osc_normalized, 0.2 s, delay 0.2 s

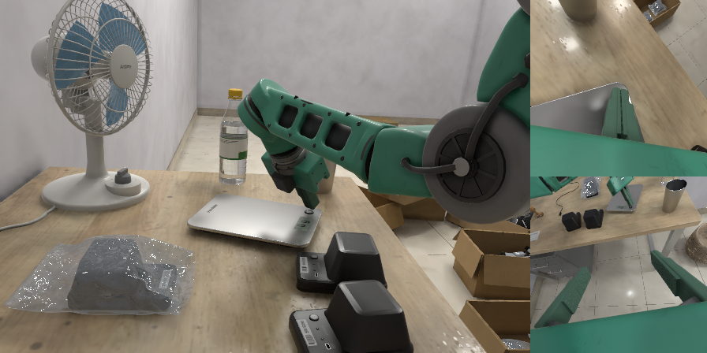R 424 -20 952, -23 75 -62, 96 28 -2, 104. L 405 380 767, 44 -37 -82, -64 -77 0, 0. Base. Camera -388 409 1085, 95 8 -32, 10 -99 6

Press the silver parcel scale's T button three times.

[0.000, 0.000, 0.000, 0.000, 0.000, 0.000, -1.00, 0.001, 0.000, -0.053, 0.000, 0.000, 0.000, 1.00, 0.000, 0.000, 0.000]
